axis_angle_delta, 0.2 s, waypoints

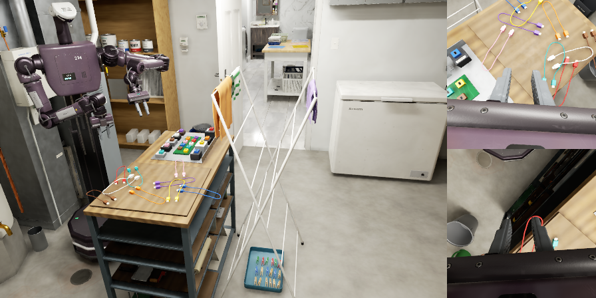R 371 48 176, 0 0 -100, 0 100 0, 29. L 482 250 297, 64 0 -76, 0 -100 0, 29. Base. Camera 2101 -242 848, -77 47 -43, 53 85 -4

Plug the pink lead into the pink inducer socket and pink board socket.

right position: 0.0 0.1 0.0
left position: 0.0 0.1 0.0
base: 4.3 -2.8 7.1
